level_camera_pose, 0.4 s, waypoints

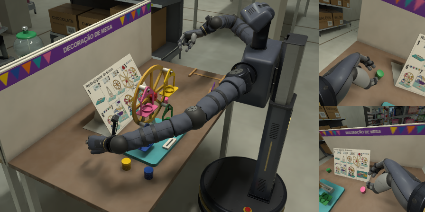R 138 735 1723, -39 73 -56, -87 -10 48, 20, tips 15 29 124, 24 64 126, 6 64 125, -10 40 66, -21 39 59. L -257 923 1159, -2 60 80, 100 -1 3, 29, tips 15 -25 124, 24 -68 126, 6 -68 125, -10 -40 66, -21 -39 60. Base. Camera 1049, 0 54 84, 100 0 0
R534684681461573444413490548020t500500500i500500500m500500500r500500500l500500500 L436731540498560580600499503029t500500500i500500500m500500500r500500500l500500500 B500500500

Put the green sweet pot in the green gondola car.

R535684681461573444413490548020i500501500 L430749550478550584597500525029
